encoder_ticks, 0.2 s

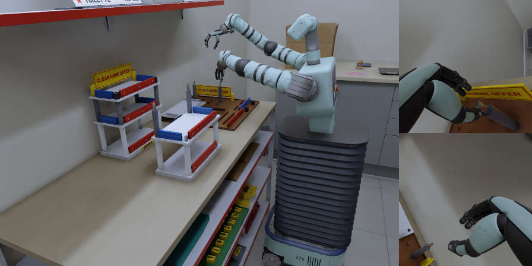R joints 101 52 -39 64 98 -91 35, 681 -199 1242, 27 7 -96, 88 38 28, 33, tips 13 17 105, 18 62 106, 4 62 105. L joints 114 8 -84 42 108 -50 29, 627 -197 1040, 12 -12 -98, -69 70 -17, 33, tips 12 -17 105, 18 -62 106, 3 -62 106. Torso joints 212. Base. Camera -92 1554 1507, 41 -82 -40, -90 -43 -5
3192,2641,1610,2781,3166,1013,2450,33,13,17,105,18,62,106,4,62,105,3340,2142,1096,2524,3274,1474,2384,33,12,-17,105,18,-62,106,3,-62,106,212,0,0,2048

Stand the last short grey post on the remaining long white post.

3191,2641,1610,2783,3165,1014,2450,33,13,17,105,18,62,106,4,62,105,3341,2148,1094,2534,3272,1476,2389,33,12,-17,105,18,-63,106,3,-63,105,212,0,0,2048
